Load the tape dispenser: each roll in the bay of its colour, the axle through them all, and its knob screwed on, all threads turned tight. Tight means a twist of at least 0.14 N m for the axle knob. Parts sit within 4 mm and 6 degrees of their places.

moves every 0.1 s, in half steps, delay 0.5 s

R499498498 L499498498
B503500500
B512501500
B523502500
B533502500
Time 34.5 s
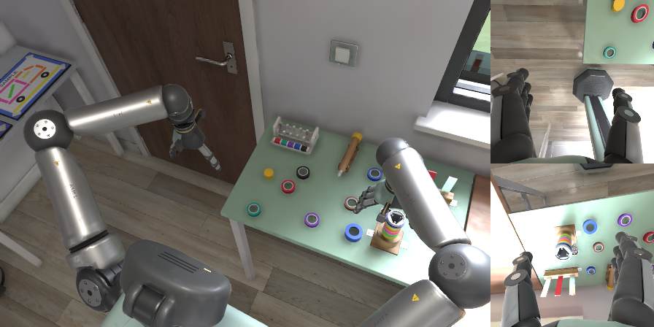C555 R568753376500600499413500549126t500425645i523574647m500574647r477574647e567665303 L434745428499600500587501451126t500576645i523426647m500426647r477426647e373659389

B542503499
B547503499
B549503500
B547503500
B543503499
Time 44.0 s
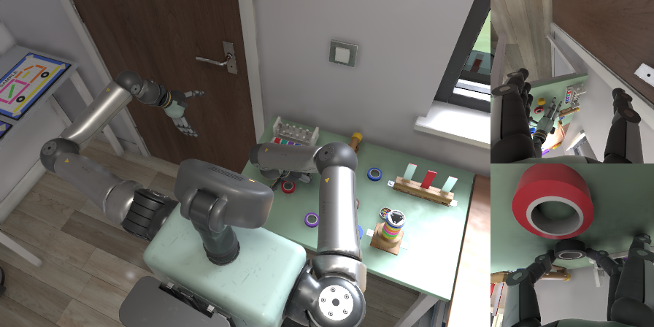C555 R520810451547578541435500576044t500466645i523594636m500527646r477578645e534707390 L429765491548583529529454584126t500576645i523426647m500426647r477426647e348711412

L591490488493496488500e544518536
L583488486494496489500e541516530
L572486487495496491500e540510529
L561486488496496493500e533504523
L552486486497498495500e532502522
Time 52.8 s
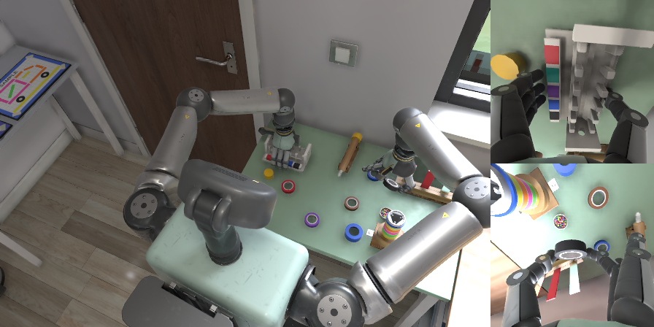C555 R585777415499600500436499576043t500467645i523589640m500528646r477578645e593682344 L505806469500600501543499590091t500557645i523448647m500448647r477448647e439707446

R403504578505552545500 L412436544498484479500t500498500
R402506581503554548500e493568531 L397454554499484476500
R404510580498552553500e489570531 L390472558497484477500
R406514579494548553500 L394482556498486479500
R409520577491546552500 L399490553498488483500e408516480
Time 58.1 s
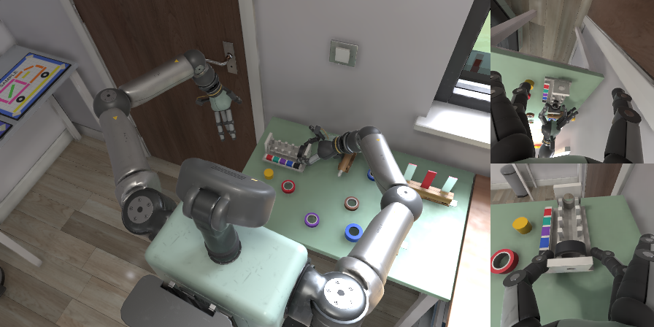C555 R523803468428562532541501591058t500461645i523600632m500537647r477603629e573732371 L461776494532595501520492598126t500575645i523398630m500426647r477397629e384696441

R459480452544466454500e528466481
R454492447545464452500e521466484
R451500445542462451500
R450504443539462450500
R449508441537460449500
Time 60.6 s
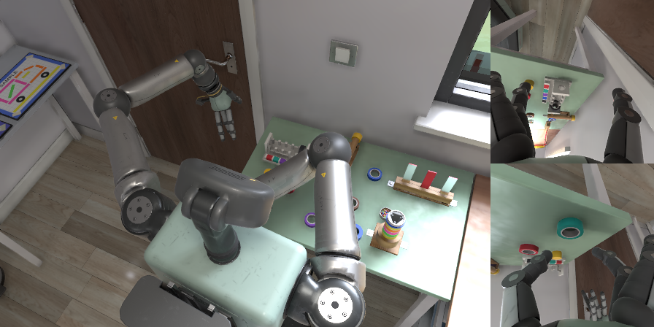C555 R474798414500579562400501499064t500459645i523602629m500540647r477602629e529697390 L461776494532595501520492598126t500576645i523398629m500426647r477397629e385696441

R501548502499500503500t500502500m500498500e524562503
R502542499t500505500m500495500e528562501
R504526498t500509500m500491500e522546500
R501512497t500511500m500489500e516532496
Rt500501500m500498500e512520498
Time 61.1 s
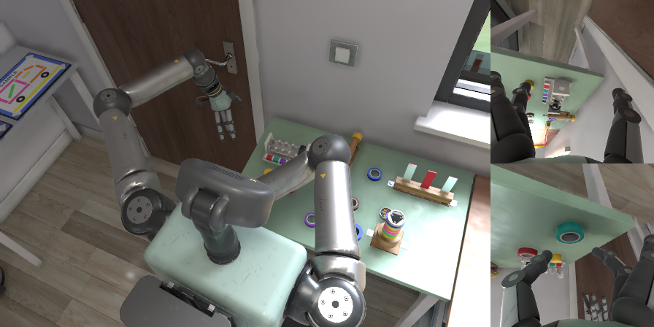C555 R474802415500579562400501499064t500459645i523602629m500540647r477602629e528699390 L461776494532595501520492598126t500576645i523398629m500426647r477397629e385696441

Rt500507499i500498502m500492498r500498501
Rt500513498i500495505m500485496r500495504
Rt500517497i500494505m500481495r500494505
Rt500516497i500494505m500484496r500494505
R496502497t500517497i500494505r500494505
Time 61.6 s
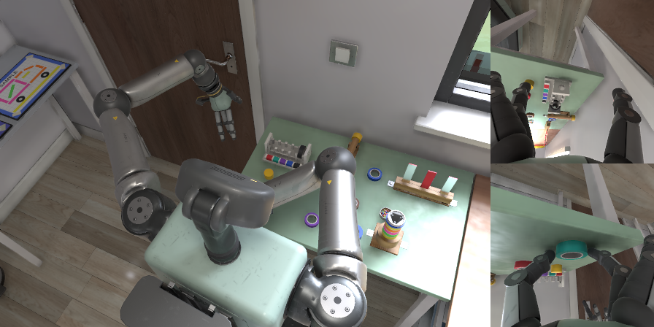C555 R474809415500579562400500499049t500464645i523602629m500531647r477602629e533712390 L461776494532595501520492598126t500576645i523398629m500426647r477397629e385696441

R496486497i500493505m500484496r500493505
R499468498498502505500i500493505r500493504
R505450506497512520500m500482495r500493504
R510440515493524538500t500514497i500495503m500481494r500493504
R519440531490534550500r500493504
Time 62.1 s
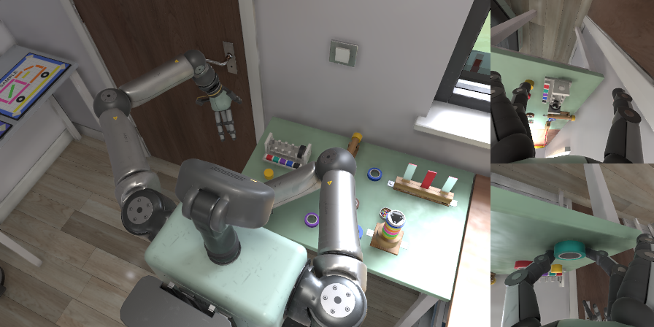C555 R474809415500579562400501499044t500465645i523596635m500526646r477596635e533713390 L461776494532595501520492598126t500576645i523398629m500426647r477397629e385696441

R525448543487538557500i500496502r500493504
R529456550483540558500i500496502r500494503
R529462555481540558500
R528468558480540556500i500496502
R531472558477540555500e565532452
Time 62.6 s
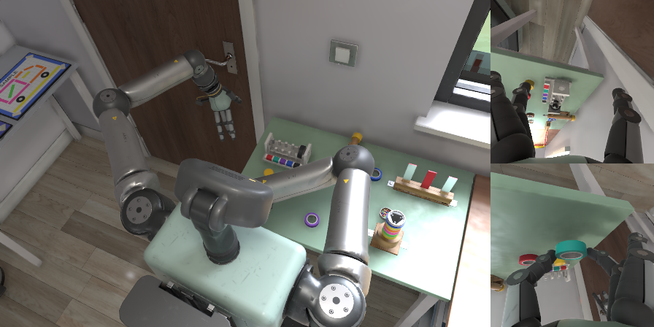C555 R475798418492581559403481512044t500467645i523587641m500528646r477585641e544709388 L461776494533595501520492598126t500576645i523398629m500426647r477397629e385696441

R533476562472540555500e547532460
R534478566470540554500i500497501r500499500e533532469
R535484563471538552500e518532479
R537486566468538551500
R535488567465536550500
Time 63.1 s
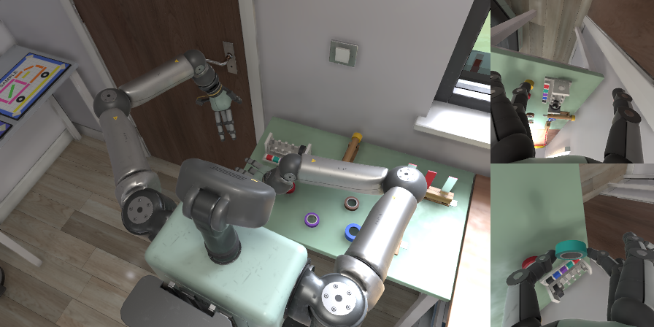C555 R483789433470580552436443552044t500467645i523582643m500528646r477579645e572715375 L461776494532595501520492598126t500576645i523398629m500426647r477397629e385696441

R536492569461536550500
R537498571459536546500
R538504573458534545500
R537510571461530541500
R533514564468524533500
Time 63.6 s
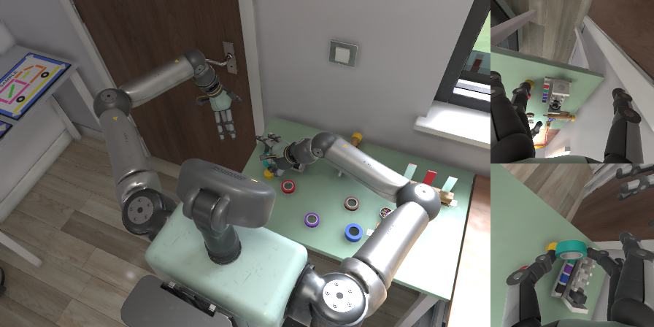C555 R492784452449575543492446584044t500467645i523578645m500528646r477577645e580723367 L461776494532595501520492598126t500576645i523398629m500426647r477397629e385696441

R524514546477516521500
R516510526486510512500
R509504509
hold
hold
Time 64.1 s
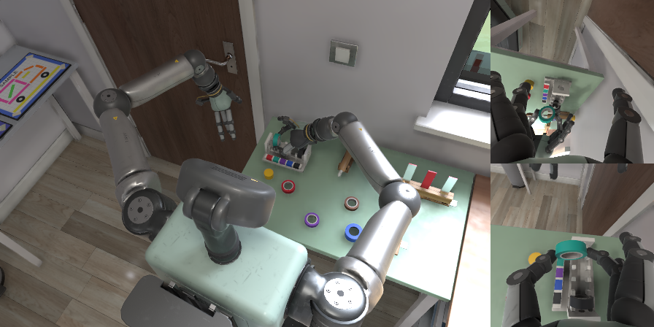C555 R501785471432565534535488593044t500467645i523578645m500528646r477578645e572730373 L461776494532595501520492598126t500576645i523398629m500426647r477397629e385696441

R501498497
R501500497
R501510497
R502524495
R502540495
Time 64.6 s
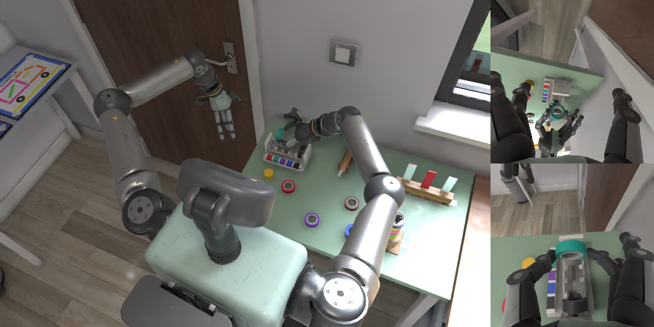C555 R504788477429562533541500591044t500467645i523578645m500528646r477578645e563729378 L461776494532595501520492598126t500576645i523398629m500426647r477397629e384696441

R503548494
R502546495
R500538496
R500524496
R503512496t500510498i500499500m500485496
R503506496t500503500i500499500m500495499
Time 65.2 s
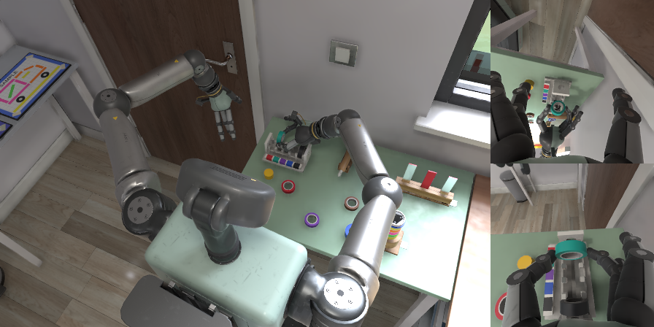C555 R504793477429562533541499591044t500467645i523578645m500528646r477578645e562732378 L461776494532595501520492598126t500576645i523398629m500426647r477397629e385696441

R500504496t500499500i500501500m500501500
Ri500501500
Rt500499500
Rt500499500m500501500
Rt500497500m500502500
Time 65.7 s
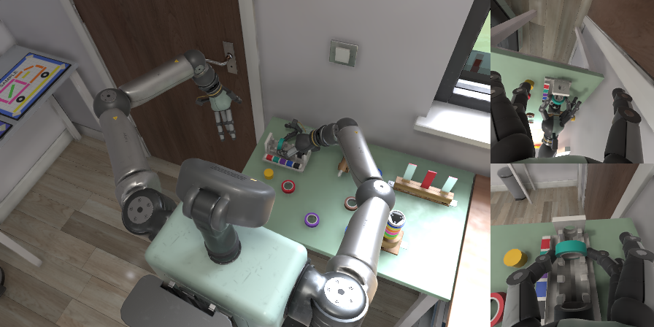C555 R504802476429562533541499591044t500467645i523578645m500528646r477578645e558735379 L461776494532595501520492598126t500576645i523398629m500426647r477397629e385696441

Rt500494500i500508496m500507500r500508496
Rt500495500i500514492r500514492
Rt500498500i500516490r500514492
R500488496i500513491m500502500r500513492 L506498490t500496500m500504500
R500474496t500501500i500511492r500509494e507484501 L517498476499498498500t500493500m500507500
R505448493502498499500r500508494e521470498 L532502454499496494500t500490500m500510500
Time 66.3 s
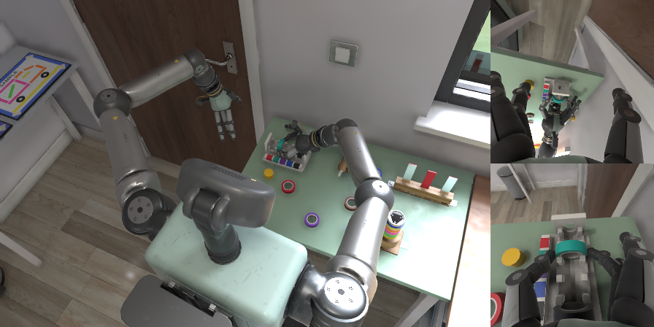C555 R504803476429562533542499591049t500464645i523579645m500531647r477578645e558736379 L461776494532595501520492598126t500576645i523398629m500426647r477397629e385696441

R512418489504496495500i500504496r500507495 L550508428497494490500t500490500m500510500
R529408478507494487500 L565516409495490487500t500491500m500510500
R557412463514488479500i500501499 L571524399495488482500t500492500m500510500
R582426450517484476500 L574530396494490480500t500493499m500510499e487526498
R593438444514484475500i500503498 L573532398494490480500t500494499m500510499
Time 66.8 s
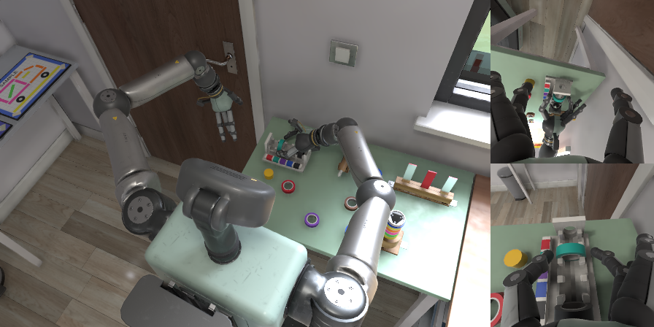C555 R504801476429562533541499591059t500461645i523598633m500537647r477596635e560735379 L462776492533594501520492598124t500572645i523398629m500430647r477397629e384697441

R596446443514484475500i500504497 L571538399492488481500t500493500m500510500
R596454443512484476500i500502498 L570542402492490481500t500493500m500511500
R598458442510484477500 L568544406495492482500t500492500m500505500
R602460440510482477500i500501499e545448447 L563546410494492485500t500491500m500505500e532534515
R602464440510482477500e540452447 L552538427496494488500t500491500
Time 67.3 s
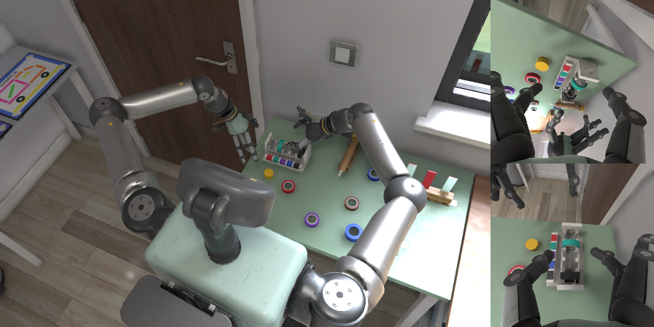C555 R516779470435569534533485593058t500461645i523600632m500537647r477602629e576722371 L479782469545589501510493599095t500559645i523398629m500446647r477397629e379703439

R602464440510484477500e535458446 L535528450498496492500t500501500m500505500
R602470440508484477500e528464449 L517514473t500493500i500503503m500518498r500504503
R602470440507484478500e522462452 L507506487499500498500t500501500i500499500m500499500r500500501
R602474440507484478500e521468450 Lt500497499m500495500r500499499
R603476439507484478500e518470452 Lt500497500m500492501
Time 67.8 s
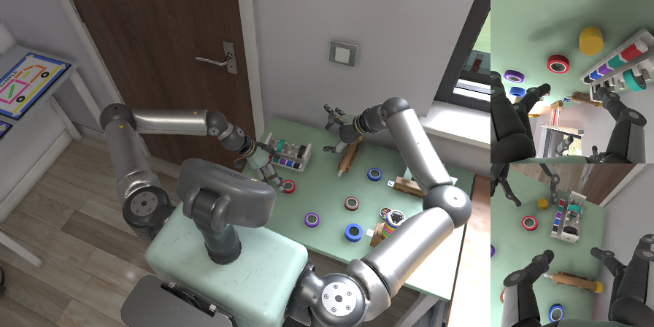C555 R543767454447578533513469594058t500461645i523601631m500537647r477602629e592710356 L498793443558581501500498600074t500549645i523398629m500458646r477397629e384712442

R600480441506486481500e513472457
R592484447505488484500e507464462 Lm500499500
R574490456502490487500e504472473 L497498499t500499500
R549492469500494491500e502484486
R526498484500496496500
